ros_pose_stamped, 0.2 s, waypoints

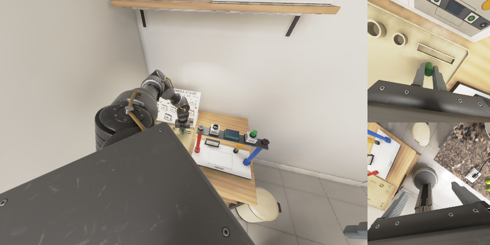R 352 -160 536, 0 0 -100, 0 -100 0, 110. L 403 574 46, 0 0 -100, 80 -60 0, 19. Base. Head 58 49. Camera 92 66 833, 35 56 -75, 85 -53 0
right_pose: {position: {x: 0.3515, y: -0.1601, z: 0.5360}, orientation: {x: -1.000, y: 0.000, z: 0.000, w: 0.001}}
right_gripper: {position: 0.1100}
left_pose: {position: {x: 0.4028, y: 0.5741, z: 0.0458}, orientation: {x: -0.894, y: -0.447, z: -0.002, w: 0.002}}
left_gripper: {position: 0.0194}
base: {forward: 0.0000, left: 0.0000, turn_left: 0.000}
head: {pan: 1.008, tilt: 0.848}

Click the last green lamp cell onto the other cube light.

right_pose: {position: {x: 0.3516, y: -0.1602, z: 0.5359}, orientation: {x: -1.000, y: 0.000, z: 0.000, w: 0.001}}
left_pose: {position: {x: 0.4030, y: 0.5742, z: 0.0625}, orientation: {x: -0.894, y: -0.447, z: -0.002, w: 0.002}}
left_gripper: {position: 0.0000}
base: {forward: -0.0001, left: 0.0002, turn_left: 0.000}
head: {pan: 1.006, tilt: 0.849}
